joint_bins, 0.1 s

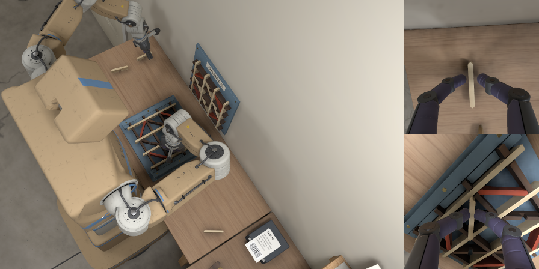R joints 88 2 -112 101 -65 -9 55, 305 -57 911, 2 6 -100, -69 73 3, 2, tips 0 -9 145, 0 9 145. L joints 90 44 -125 81 -48 -1 -143, 457 389 887, 17 -1 -98, -4 -100 0, 15, tips 0 16 146, 0 -16 147. Torso joints 601. Base. Camera -19 -474 2444, 28 25 -93, 83 -55 10

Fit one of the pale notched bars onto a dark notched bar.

127 128 127 127 129 127 127 1 128 128 128 128 128 128 128 128 128 128 128 128 128 32 128 128 128 128 128 128 128 128 128 128
